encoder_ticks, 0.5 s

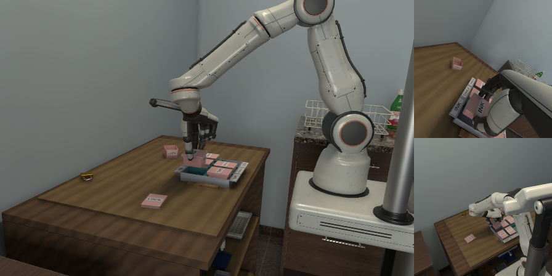R joints -14 17 115 -72 83 107, 548 -58 122, 2 -16 -99, 1 -99 16, 55, tips 21 28 177, 33 104 178, 9 104 178, -14 61 79, -31 59 72. Torso joints 502. Base. Camera 153 1012 459, 30 -92 -25, -95 -32 4
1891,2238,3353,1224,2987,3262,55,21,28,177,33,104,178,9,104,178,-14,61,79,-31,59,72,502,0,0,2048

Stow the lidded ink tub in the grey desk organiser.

1891,2296,3359,1225,2944,3318,40,21,43,174,33,96,177,9,95,176,-14,61,80,-31,59,73,502,0,0,2048
